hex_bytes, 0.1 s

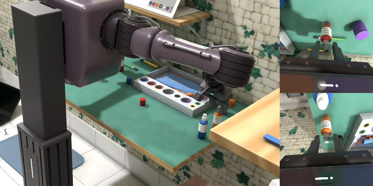R 340 754 1300, 30 91 30, -70 0 71, 36. L -58 754 1800, 30 91 29, -70 0 71, 34. Base. Camera 852, 2 48 88, 100 -5 0

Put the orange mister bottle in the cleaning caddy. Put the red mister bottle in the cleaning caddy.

8027FF818800800800AC48037FF813800800800B1A800800800
